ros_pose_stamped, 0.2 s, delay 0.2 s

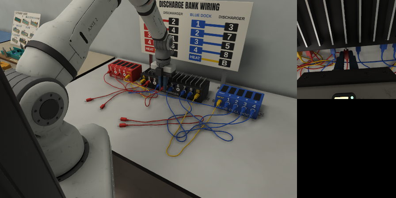R 515 -400 816, -1 1 -100, -71 -70 0, 12. Base. Camera -309 -173 1316, 82 -15 -56, -21 -98 -4
pose: {position: {x: 0.5154, y: -0.4002, z: 0.8161}, orientation: {x: -0.922, y: 0.387, z: 0.006, w: 0.002}}
gripper: {position: 0.0119}
base: {forward: 0.0000, left: 0.0000, turn_left: 0.000}

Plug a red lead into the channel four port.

pose: {position: {x: 0.5164, y: -0.4011, z: 0.8112}, orientation: {x: -0.923, y: 0.386, z: 0.004, w: 0.001}}
gripper: {position: 0.0000}
base: {forward: -0.0001, left: 0.0000, turn_left: 0.000}
